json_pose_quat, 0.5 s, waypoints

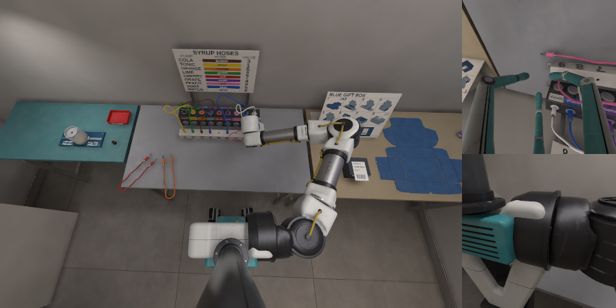R 576 -186 151, 33 -33 -88, 55 83 -11, 50, tips 0 -31 199, 27 16 199, -27 16 199. Base. Head 0 68. Camera 32 -9 1168, 37 0 -93, 0 -100 0
{"arm": {"position": [0.576, -0.186, 0.151], "rotation": [0.211, 0.267, 0.933, -0.117], "gripper": 0.050, "thumb": [0.000, -0.031, 0.199], "index": [0.027, 0.016, 0.199], "middle": [-0.027, 0.016, 0.199]}, "base": [0.000, 0.000, 0.000], "head": [0.001, 1.186]}

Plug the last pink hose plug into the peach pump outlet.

{"arm": {"position": [0.535, -0.182, 0.049], "rotation": [0.348, 0.211, 0.862, -0.303], "gripper": 0.051, "thumb": [0.000, -0.032, 0.199], "middle": [-0.028, 0.016, 0.199]}}
